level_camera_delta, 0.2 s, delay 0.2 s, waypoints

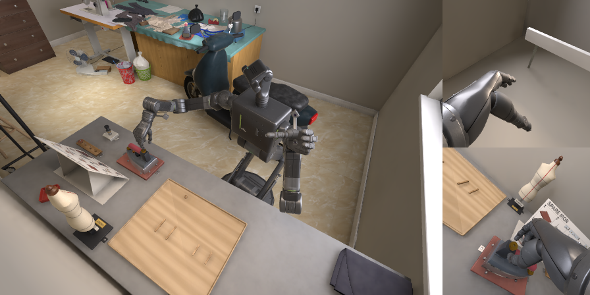R -381 885 814, -4 100 -7, -45 -8 -89, 20, tips 15 22 124, 15 72 126, 7 43 74, -10 40 66, -22 39 59. L 197 425 440, -80 -44 -40, -60 59 55, 96, tips 15 12 123, 21 -106 124, 4 -106 125, -13 -107 122, -28 -104 102. Base. Camera 1088, 2 74 67, 100 -3 0

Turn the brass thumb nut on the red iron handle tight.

R573497523473499516499t500499500i500500500m500501500r500500500l500500499 L502500503500500500500 B500501500
